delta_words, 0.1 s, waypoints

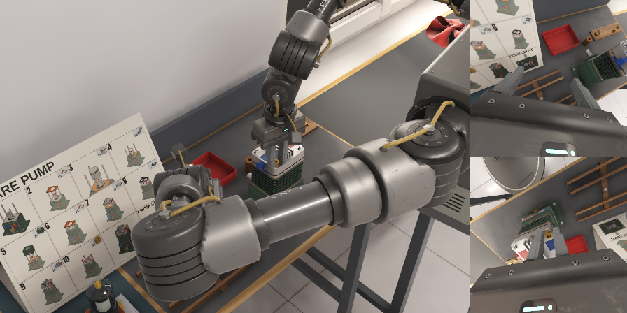R 97 913 988, 0 100 0, -85 0 -52, 19. L -91 932 896, -10 75 66, 99 0 15, 94. Camera 1128, 0 67 74, 100 0 0

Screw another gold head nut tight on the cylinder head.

R away 1 tipaway 0 close 10 L left 1 tipaway 0
